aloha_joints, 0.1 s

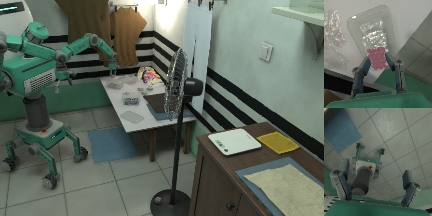R joints 152 12 48 108 -32 -63 58, 393 -81 439, 0 0 -100, 0 -100 0, 116. L joints 152 70 -60 62 -1 -45 -83, 129 899 120, 0 0 -100, -6 -100 0, 38. Torso joints 23. Base. Camera 1577 -1317 1232, -32 81 -49, 92 40 5
[2.657, 1.221, -1.047, 1.087, -0.015, -0.789, -1.446, 0.33, 2.649, 0.205, 0.840, 1.892, -0.554, -1.108, 1.005, 1.00, 0.023, 0.000, 0.000, 0.000]

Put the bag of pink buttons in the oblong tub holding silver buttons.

[2.606, 1.251, -0.985, 1.059, -0.036, -0.784, -1.387, 0.33, 2.649, 0.205, 0.840, 1.891, -0.554, -1.108, 1.005, 1.00, 0.023, 0.000, 0.000, 0.000]
